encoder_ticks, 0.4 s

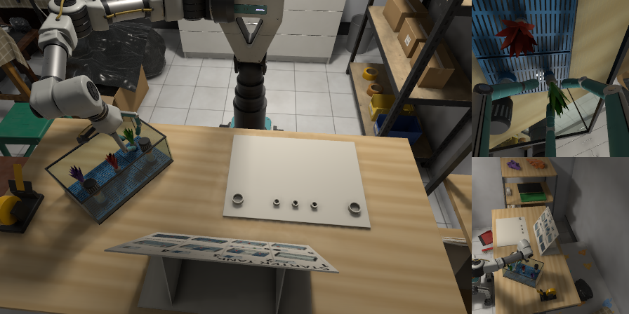R joints 111 57 -107 82 -73 104 -3, 507 -340 75, -36 2 -93, -83 -46 31, 44, tips 0 -28 199, 24 14 199, -24 15 199. Torso joints 237. Base. Camera 1092 98 795, -61 -10 -79, -14 99 -2
3313,2702,832,2980,1213,3231,2012,44,0,-28,199,24,14,199,-24,15,199,237,0,0,2048

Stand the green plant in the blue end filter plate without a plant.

3423,2756,890,3098,1210,3291,2092,43,0,-28,199,24,14,199,-24,15,199,239,0,0,2048
